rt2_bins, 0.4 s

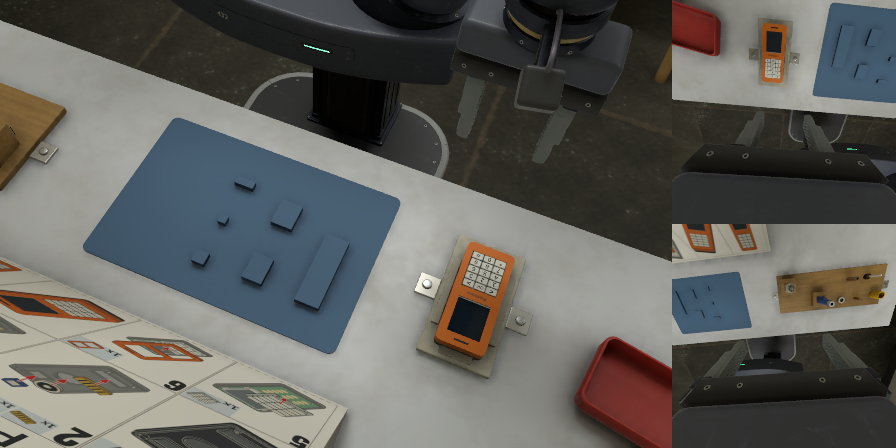R 427 -163 1075, 0 0 -100, 0 -100 0, 110. L 361 319 958, 0 1 -100, 1 -100 -1, 56. Camera 735 313 1386, -47 -18 -87, -40 91 3

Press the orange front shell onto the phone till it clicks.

1 128 128 128 128 128 128 0 128 128 128 128 128 128 125
